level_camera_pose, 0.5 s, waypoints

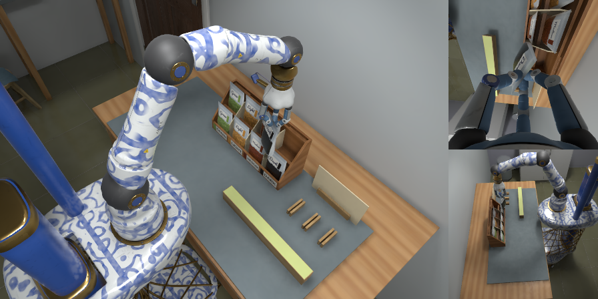R 147 774 704, -3 100 -2, 96 3 27, 0, tips 0 -9 146, 6 4 145, -6 4 146. Base. Camera 1078, 0 79 61, 100 0 0
R537693426497600498596503527000t500500500i500500500m500500500 B500500500

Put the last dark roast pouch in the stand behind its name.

R552689430501600500578500563000t500510495i488493492m512492492
